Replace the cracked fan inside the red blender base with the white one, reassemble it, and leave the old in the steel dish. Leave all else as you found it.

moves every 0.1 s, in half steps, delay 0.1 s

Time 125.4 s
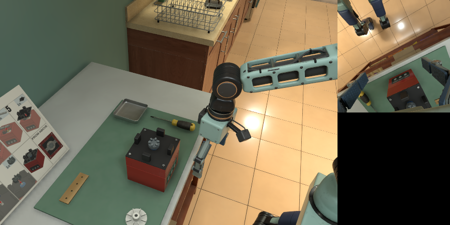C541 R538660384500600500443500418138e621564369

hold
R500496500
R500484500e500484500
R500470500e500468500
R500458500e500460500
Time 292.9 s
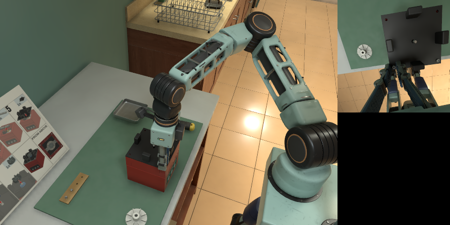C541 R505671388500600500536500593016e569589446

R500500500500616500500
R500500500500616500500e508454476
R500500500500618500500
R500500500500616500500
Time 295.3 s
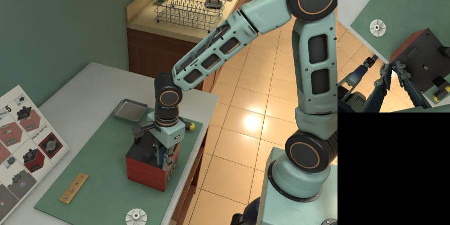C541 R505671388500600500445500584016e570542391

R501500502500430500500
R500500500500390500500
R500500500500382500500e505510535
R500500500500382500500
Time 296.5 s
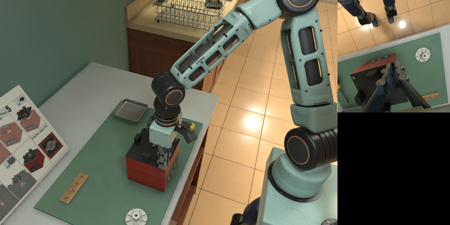C541 R505671388500600500472500404008e572551413

R497500499500384500500e499544558
R497500499498384501500
R497500499498384501500e500550556
R497500499500384500500
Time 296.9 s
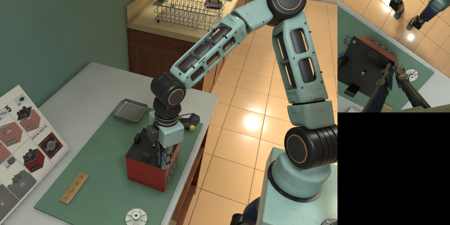C541 R505671388500600500556500417008e572560426

R497500499500382500500e495554549
R499500498498382501500
R499500498498382501500
R499502498500382500500e490552536
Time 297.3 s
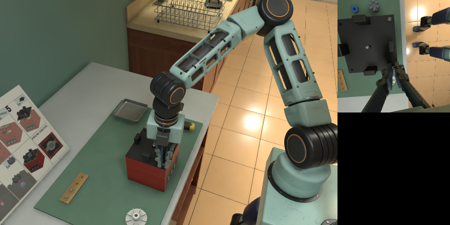C541 R505671388500600500600500492008e572571436

R499502498500384500500
R499502498500384500500e489552528
R499500498500384500500
R499500498500384500500e492548523
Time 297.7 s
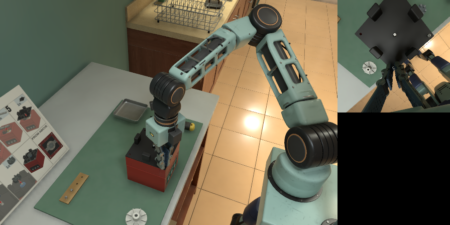C541 R505671388500600500569500572008e570583443

R500500500500382500500
R500502500500382500500e492546518
R502502499500392500500
R500500500500430500500
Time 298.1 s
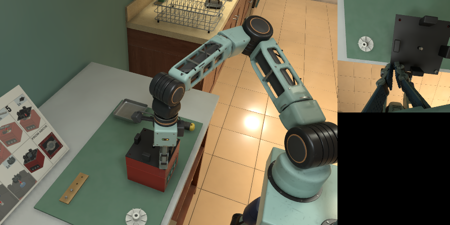C541 R505671388500600500488500599008e568593448

hold
R500498500
R500496500
hold
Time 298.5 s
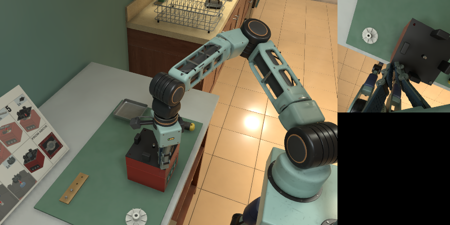C541 R505670388500600500468500595008e567595448

hold
hold
R498472501500514500500e503488497
R489446500500532500500e503472490
R460440501500552500500e484458476
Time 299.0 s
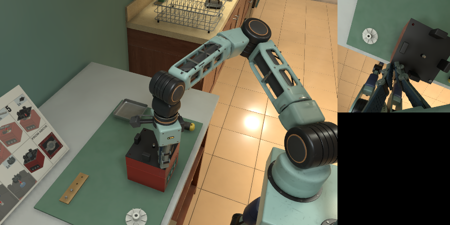C541 R504668388500600500473500596008e568594448

R427452500500570500500e459456462
R396484502500586500500e435472454
R380522502500592500500e419494452
R375548504501594502500e414510450
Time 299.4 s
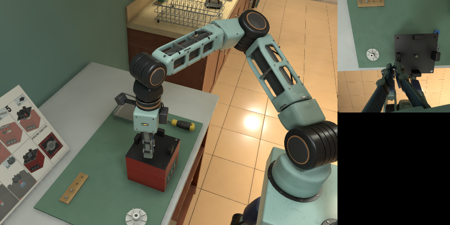C541 R490658388501600499523500597008e559586441

R379560504503596503500e417522451
R387568503501596504500e421532451
R389574502501594504500e422542449
R392580503501594504500e423552444
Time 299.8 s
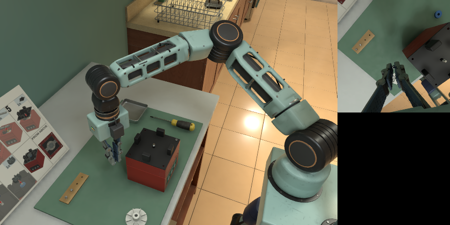C541 R464670389501600499582499557008e540591429

R394584503501596502500e424562437
R402586502501592502500e431566433
R411586503503584503500e438570430
R437568503503554503500
